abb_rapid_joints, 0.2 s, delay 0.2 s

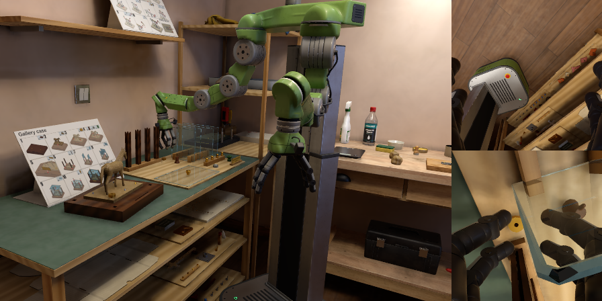R joints 68 27 26 39 134 124 -35, 259 -667 907, -10 12 -99, -23 96 14, 28, tips 19 -22 147, 18 22 146, -18 22 146, -18 -22 146. L joints 35 -9 77 45 120 148 -119, 440 447 1046, 0 0 -100, 92 -39 0, 126, tips 18 74 147, 18 -74 147, -18 -74 147, -18 74 147. Torso joints 824. Base. Camera 1096 1127 1356, -55 -80 -23, -83 56 4
T_ROB_R: MoveAbsJ [68.0,27.0,25.6,38.6,134.3,124.0,-35.4], vmax, fine, tool0;
T_ROB_R: g_MoveTo 28.0;
T_ROB_R: Set_thumb [18.7,-22.0,146.8];
T_ROB_R: Set_index [18.4,22.1,146.4];
T_ROB_R: Set_middle [-18.4,21.9,146.3];
T_ROB_R: Set_ring [-18.4,-22.1,146.3];
T_ROB_L: MoveAbsJ [35.1,-9.0,76.8,44.8,119.7,148.2,-118.7], vmax, fine, tool0;
T_ROB_L: g_MoveTo 126.1;
T_ROB_L: Set_thumb [18.4,74.0,146.6];
T_ROB_L: Set_index [18.4,-74.1,146.5];
T_ROB_L: Set_middle [-18.4,-74.1,146.5];
T_ROB_L: Set_ring [-18.4,74.1,146.5];
Set_torso [824.0];
Set_base [0.0,0.0,0.0];

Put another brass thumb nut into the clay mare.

T_ROB_R: MoveAbsJ [68.0,33.0,17.1,35.6,139.6,114.3,-28.6], vmax, fine, tool0;
T_ROB_R: g_MoveTo 28.3;
T_ROB_R: Set_thumb [18.7,-22.1,146.8];
T_ROB_R: Set_index [18.4,22.3,146.5];
T_ROB_R: Set_middle [-18.4,22.1,146.4];
T_ROB_R: Set_ring [-18.4,-22.3,146.3];
T_ROB_L: MoveAbsJ [35.1,-9.1,76.8,44.9,119.7,148.2,-118.6], vmax, fine, tool0;
